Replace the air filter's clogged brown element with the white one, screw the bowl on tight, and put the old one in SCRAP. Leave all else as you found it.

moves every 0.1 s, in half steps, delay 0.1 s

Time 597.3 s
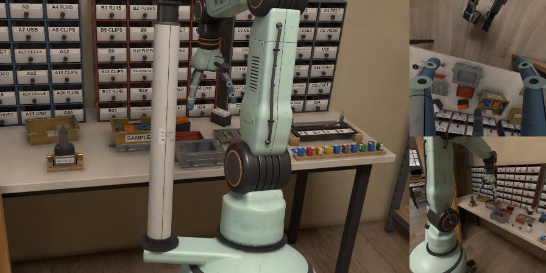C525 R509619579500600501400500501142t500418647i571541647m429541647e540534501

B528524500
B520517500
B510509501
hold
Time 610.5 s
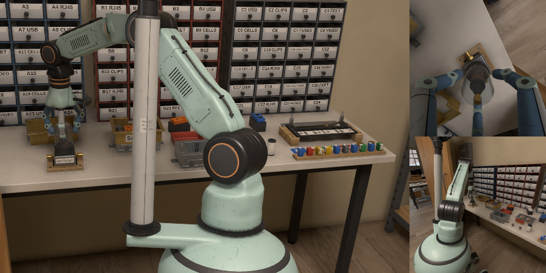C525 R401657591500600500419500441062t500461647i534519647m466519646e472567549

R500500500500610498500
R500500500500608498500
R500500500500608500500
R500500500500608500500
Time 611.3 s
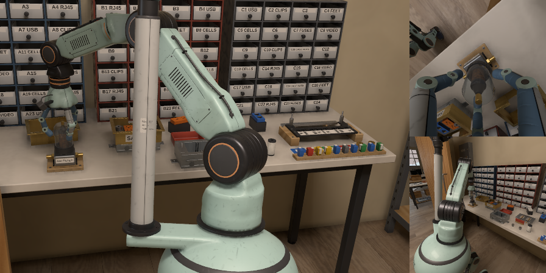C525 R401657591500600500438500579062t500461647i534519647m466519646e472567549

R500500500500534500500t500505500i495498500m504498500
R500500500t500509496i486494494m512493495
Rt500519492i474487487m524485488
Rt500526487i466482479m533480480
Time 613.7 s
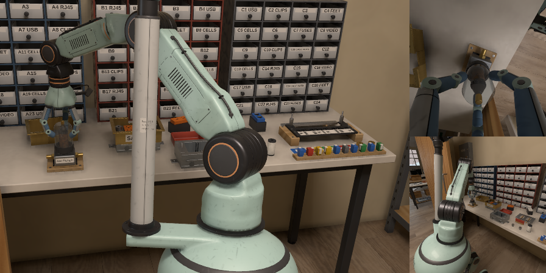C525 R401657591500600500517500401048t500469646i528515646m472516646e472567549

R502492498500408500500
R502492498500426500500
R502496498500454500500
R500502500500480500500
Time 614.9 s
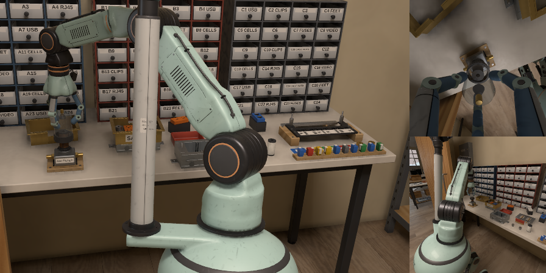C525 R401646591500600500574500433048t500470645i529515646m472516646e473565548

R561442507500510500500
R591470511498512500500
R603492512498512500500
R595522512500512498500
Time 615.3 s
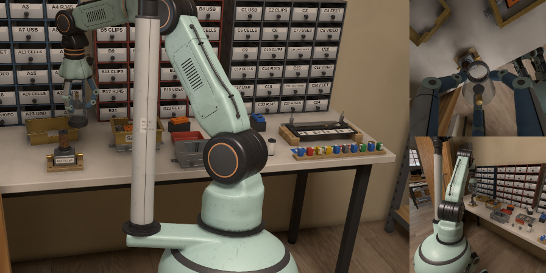C525 R415635593499600500569501427048t500470645i529515646m472516646e484556545

R579554510500512498500t500523490i466484482
R557580505500512498500
R526594502500512498500
R508596501500512500500
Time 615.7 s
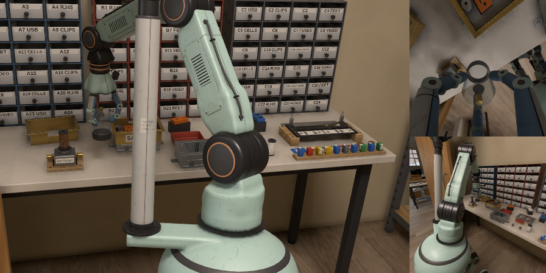C525 R430646594500600500563500422048t500470645i528516646m472516646e494550545

R500586500500510500500
R500558500500506500500
R500526500
hold
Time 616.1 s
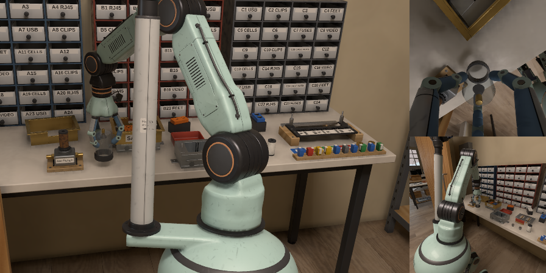C525 R431665594500600499557499418048t500470645i528516646m472516646e489555550

R500498498502500500500
hold
hold
R498518502
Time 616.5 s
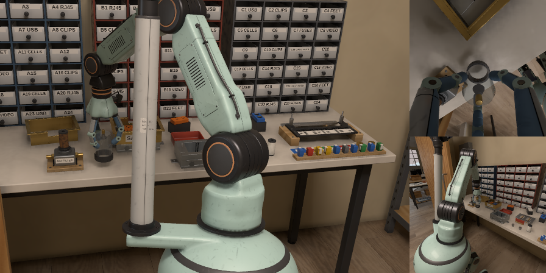C525 R431665594500600500557500418048t500470645i528516646m472516646e489555550

R496532502
R498528502
R500516500t500518493i474488488m526487487
R500508500t500506498i490496497m510495497
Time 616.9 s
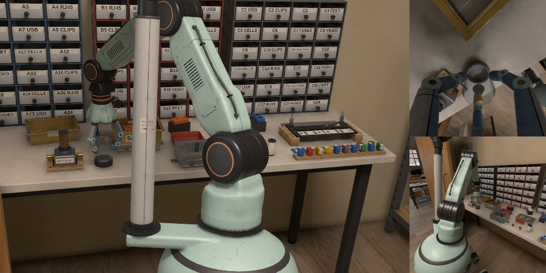C525 R430670595500600500557500418048t500470645i528516646m472516646e487558551

R500504500500498500500t500499500i501500500m499500500
Rt500497500i502501500m498501500
Rt500495500i504502500m496502500
R500500500t500490500i508505500m492505500
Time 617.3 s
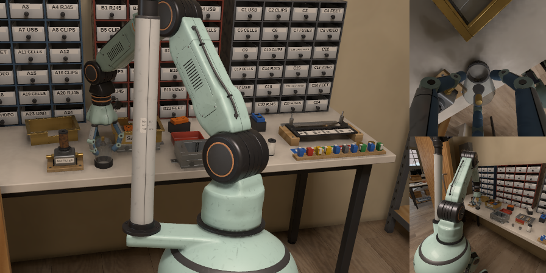C525 R430671595500600500558500418053t500467646i531517646m470517646e487558552

Rt500490501i507505500
Rt500494501i504503500m495503500
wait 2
R500502500
hold
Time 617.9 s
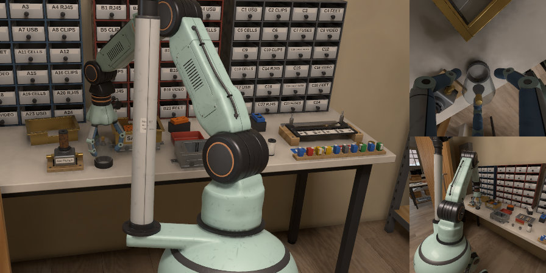C525 R430671595500600500558500418070t500458647i537521646m463522646e487558552

hold
hold
R500480500
R500460500
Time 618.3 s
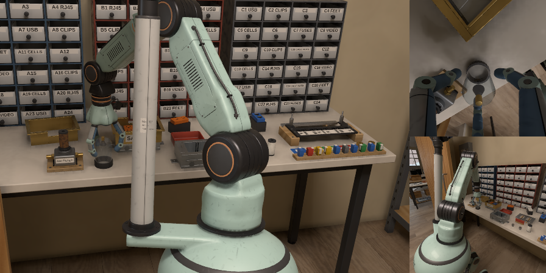C525 R430671594500600500558500418070t500458647i537521646m463522646e487558552

R500442500500498500500
R498432498t500506500i495497500m505497500
R486422499500502500500t500512500i490494500m510494500
R472422496500506500500t500512500i490494500m510494500
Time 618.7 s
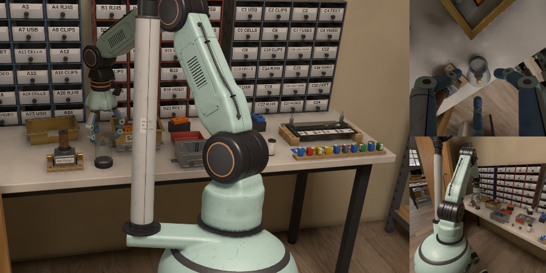C525 R430657594500600500558500419065t500460647i535520646m464521646e490554548

R447442494498508498500t500505500i496498500m505497500
R425466490498508498500t500503500i496498500m504498500
R413490489500506500500t500503499i497498499m503498499
R413504489500506500500t500508497i491495497m508495497
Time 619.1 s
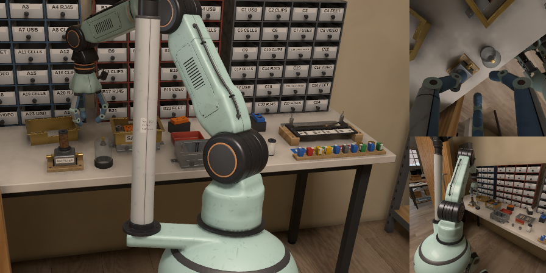C525 R419646593500600500554499416048t500469647i528516646m472516646e486555546

R421526488500506500500t500503499i497499499m503499499
R437546491500506502500t500505499i493496498m507496498
R466548497t500496502i503502502m497502502
R490540499t500502502i499499502m501499502
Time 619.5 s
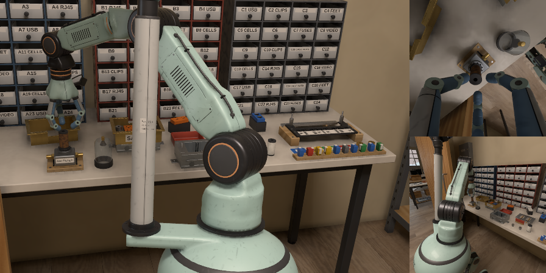C525 R401652591500600500549499413034t500475645i521512645m478513645e474565548

R500528500t500509501i493496502m507496502
R502518500t500511500
R502510500t500506500i490495500m510494500
R500504500500498500500i499499499m501499499
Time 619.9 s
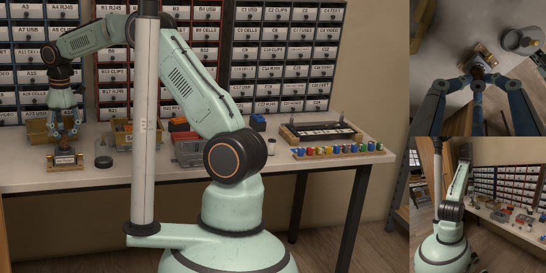C525 R401658591500600500549500413024t500481647i517510647m482510647e472567549

Rt500506497i494496496m507496496
R500504500500498500500t500511494i488493492m513493492
Rt500514493i483490490m517490490
Ri484490491m516491491
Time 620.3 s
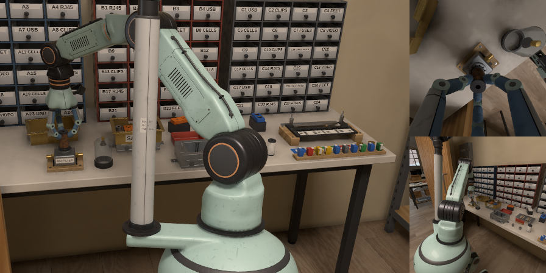C525 R401658591500600500551500414022t500482646i516510646m483510646e472567549

R500498500
R500484500
R500466500
R500452500
R506448503
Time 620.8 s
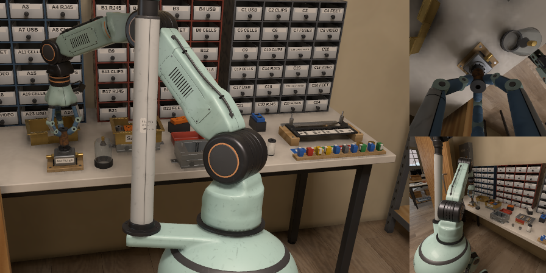C525 R401655591500600500551500414021t500482646i516509646m484509646e472566549

R536456519500506500500
R569466537500512500500
R588480547500516500500
R592492551500516498500
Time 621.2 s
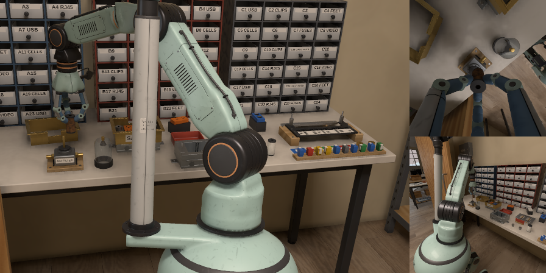C525 R409645595499600500547500412021t500482646i516509646m484509646e479561548

R590500549500514498500
R592500549500514500500
R592500549500516500500
R590500549500514498500
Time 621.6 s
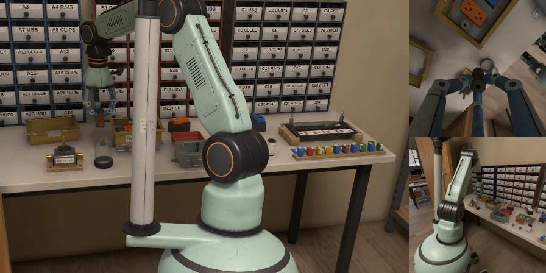C525 R429644606499600500536500407021t500482646i516509646m484509646e491555550

R592500551500514498500
R590500549500516498500
R590498549500516498500
R590500549500514500500
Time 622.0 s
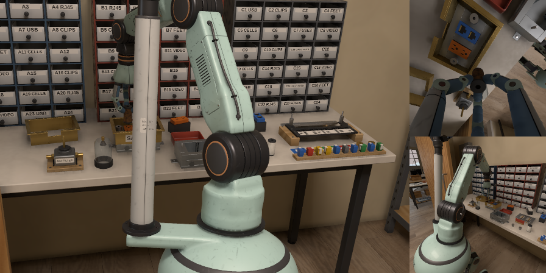C525 R450644617500600500525500403021t500482646i516509646m484509646e500552552

R592502551502514500500
R592500551502514498500
R592500551500516498500
R590502551500516500500
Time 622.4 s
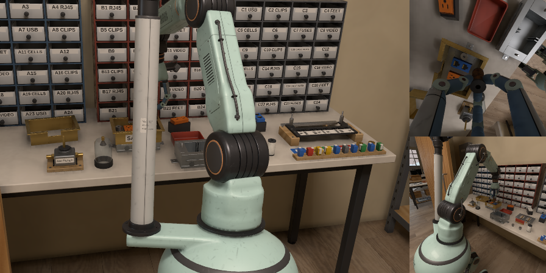C525 R468644626499600500515500401021t500482646i517509646m484509646e508552555

R588510549502514500500
R586524545502514498500
R571552538500514498500
R550574528500514498500
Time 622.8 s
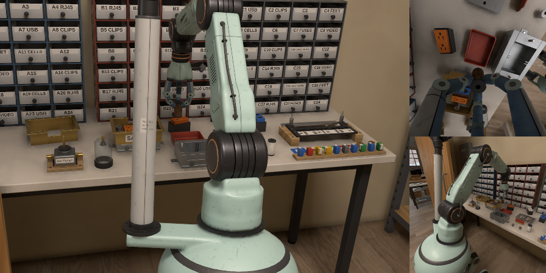C525 R488646637499600500504500400021t500482646i517509646m484509646e514555560

R527574514500512498500
R510564505502510500500
R502536502502506500500
hold
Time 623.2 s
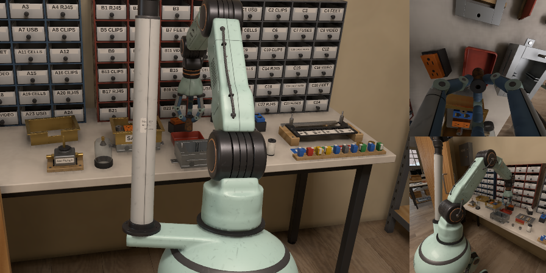C525 R498661642500600499494499400021t500482646i517509646m484509646e515560567

hold
hold
R500520498
R500540496
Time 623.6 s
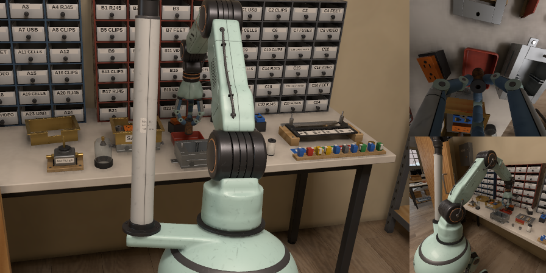C525 R498664642500600500492500400021t500482646i517509646m484509646e515561567

R500542496
R500530498i485489492m515491493
R500520500
R500514500t500510495i488492494m511493494
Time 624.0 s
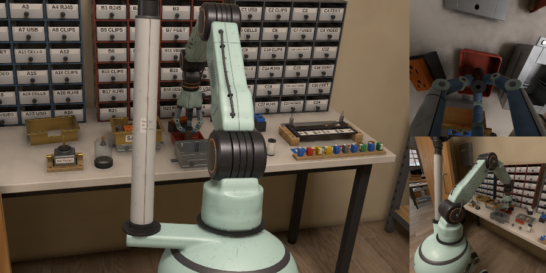C525 R498672642500600500492500400021t500482646i517509646m484509646e515564570

R500510500500498500500t500504498i495498498m504498498
R500506500500496500500t500499500i500501500m499501500
Rt500497500i502502500m497502500
Rt500495500i504502500m496502500
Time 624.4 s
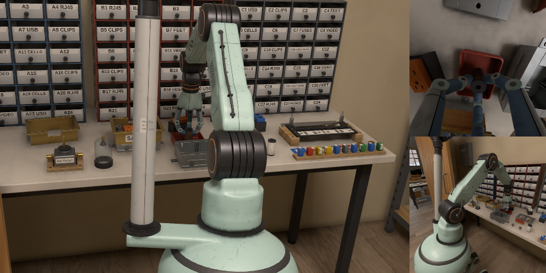C525 R498673642500600500494500400024t500481646i518510646m483510646e515564570

Rt500489500i508505500m491505500
Rt500491500i507504500m493504500
hold
R500496500t500499500i502501500
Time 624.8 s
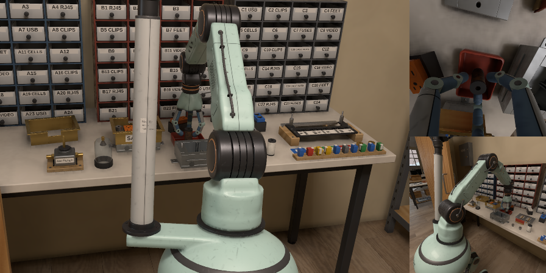C525 R498674642500600500494500400041t500471646i525514646m475514646e515565570

R500476500
R506456498500502500500
R534444493500512500500
R565444491500522500500
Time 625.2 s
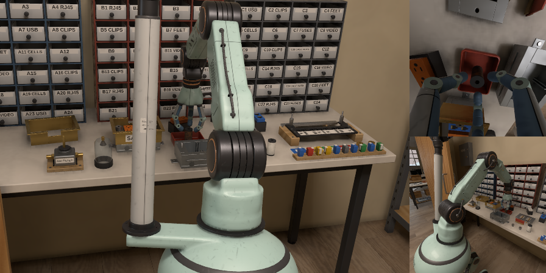C525 R499667641500600500492500400043t500471646i525515646m474515646e515562568

R589462487500526500500
R601484484500526500500
R605496481498526500500
R607500483498528500500
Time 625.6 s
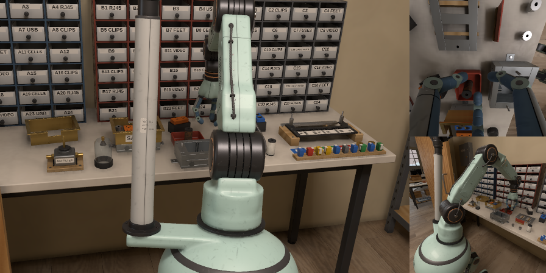C525 R519660638500600500473500404043t500471646i525515646m474515646e523556563

R607500483500528500500
R607500481500526498500
R605500483500526498500
R607502483500526498500
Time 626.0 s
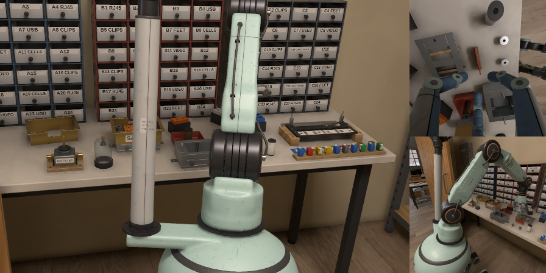C525 R543660634499600500453500412043t500471646i525515646m474515646e531554560

R605504483500526498500
R603506484500526498500
R583512487498518500500
R559518489498510500500
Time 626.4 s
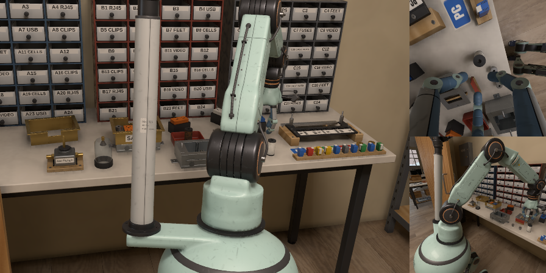C525 R566662630499600500437500422043t500471646i526515646m474515646e540554559

R532514495500504498500
hold
hold
hold
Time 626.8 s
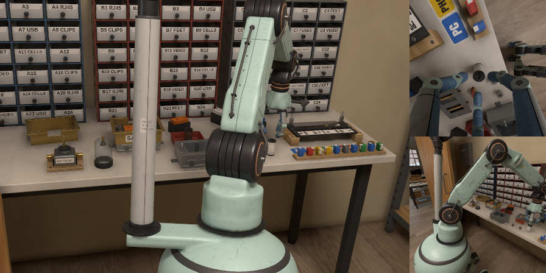C525 R572664629500600500435500424043t500471646i526515646m474515646e543556561

R498516496
R498534494
R498540496t500503500i495497499m504497499
R498538498t500504500i496498500m503498500
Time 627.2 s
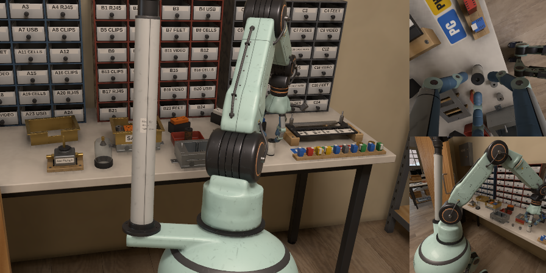C525 R571667629500600500435500424043t500471646i526515646m474515646e544557562

R500528500t500511500i490494500m509494500
R500516500t500511501i491495501m509495501
R500510500500498500500t500511500i491495500m509495500
R500504500500496500500t500502499i497498498m503499499
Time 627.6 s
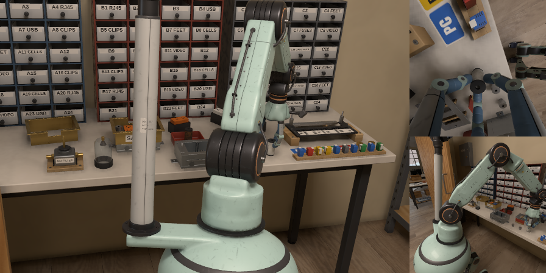C525 R571674628500600500435500424026t500480646i518510647m481511646e544559564

Rt500505496i491495494m508495495
Rt500509494i485492491m514491491
Rt500511494i484492491m515491491
Ri486492493
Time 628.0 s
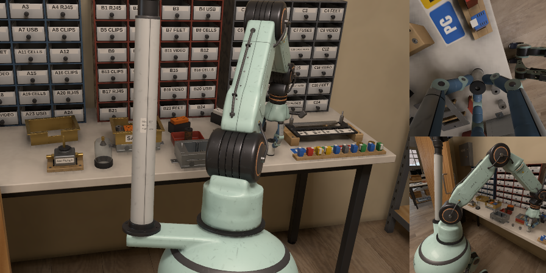C525 R571674628500600500436500423021t500482646i516509646m483509646e544560564

R500496500i486493493
R500480500
R500456500
R500426500
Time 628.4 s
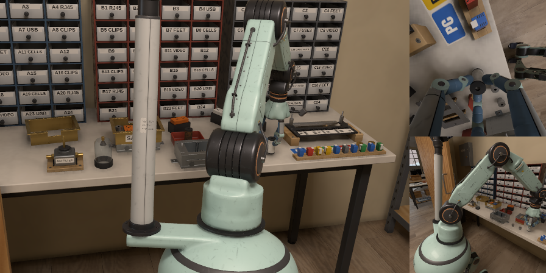C525 R571671628500600500436500423021t500482645i516508646m483509646e544559564

R498402500
R484398497500496500500
R465404493500492500500
R439428487500486500500
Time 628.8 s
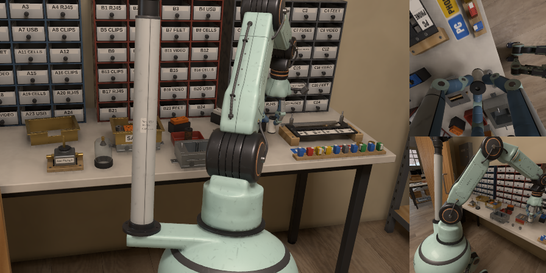C525 R569650628500600500438500422021t500482645i516509646m483510646e541552556

R416452481498482500500
R402476478498478502500
R398492476498478502500
R396498476500478502500
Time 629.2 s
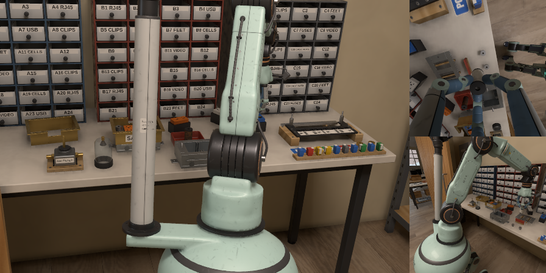C525 R550641624500600500450500414021t500482645i516509646m483510646e533545547

R394500477500478502500
R394500475498478502500
R396500474498478502500
R398500476500480502500
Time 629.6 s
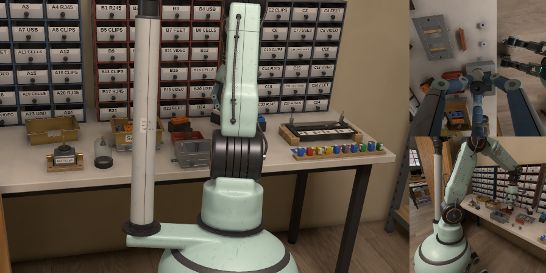C525 R529641619500600500463500407021t500482645i516509646m483510646e527541541

R396500476500480502500
R394500477500478502500
R394502477500478502500
R396500476498478502500
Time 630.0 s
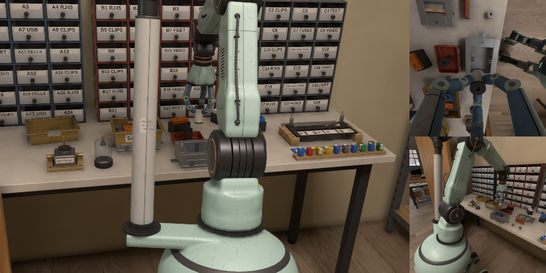C525 R503641613500600500481500402021t500482645i516509646m483509646e523540538

R396500476498478502500
R394500477500478502500
R398500476500478502500
R398500476500478502500t500510496i485494493m515491492
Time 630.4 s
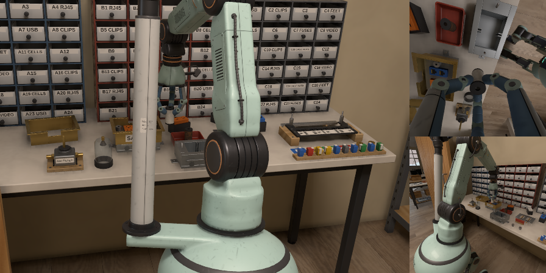C525 R480641608500600500498500400021t500482645i516509646m483509646e517541539

R396500478500480502500
R396500476498480502500
R396500476498478502500
R394500477500478502500
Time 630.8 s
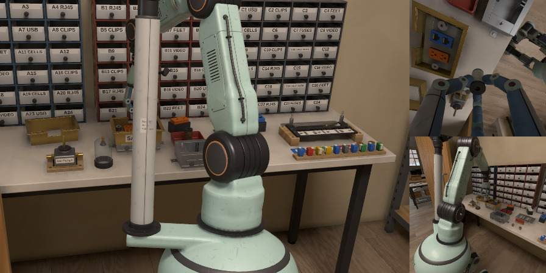C525 R456641603499600499514499401021t500482646i515509646m482509646e509544542

R396500476500478502500
R398500476500478502500
R398500476500480502500
R398502478500480502500
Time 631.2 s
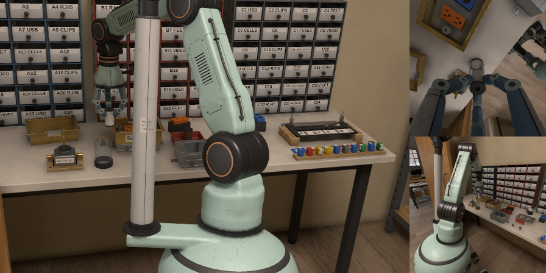C525 R433641598499600499530499405021t500482646i515509646m482509646e498549545

R394502477498478502500
R394506477498478502500
R402512478500480502500
R424520482500482502500
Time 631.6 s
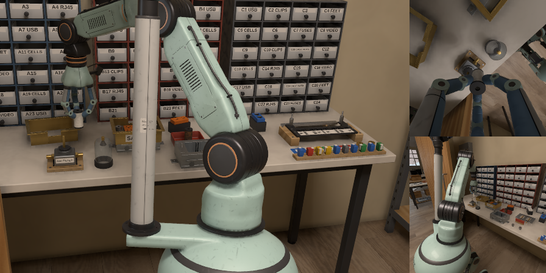C525 R410642593499600498545499411021t500482646i515509646m482509646e483557547

R455526490500488502500
R480518496500494502500
hold
R500500500
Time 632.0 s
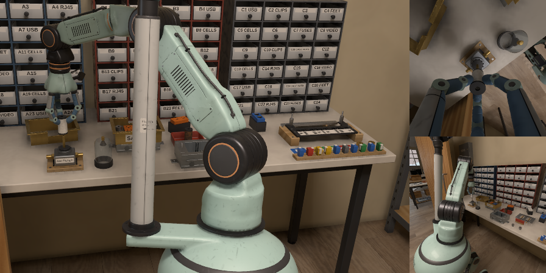C525 R401646591499600498552499415021t500482646i515509646m482509646e474564548

hold
R500502502
R500506502502500500500
R500512502
